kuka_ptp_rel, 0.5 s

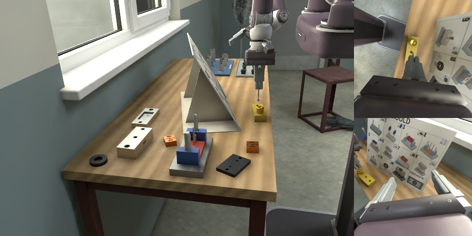R joints 51 35 44 117 -84 -65 144, 348 -225 200, 68 59 -44, 73 -62 29, 94. L joints -44 30 39 109 -29 10 -9, 264 18 116, -2 13 -99, 99 14 0, 3. Torso joints 839. Base. Camera 261 1078 471, 26 -87 -41, -97 -26 -6

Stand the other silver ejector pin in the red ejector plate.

R: PTP_REL {A1 0.19, A2 0.07, A3 -0.07, A4 -0.07, A5 -0.23, A6 0.02, A7 0.10}
L: PTP_REL {A1 20.82, A2 -6.35, A3 -1.26, A4 6.01, A5 -9.97, A6 0.05, A7 -12.24}
L: GRIP(0.4)
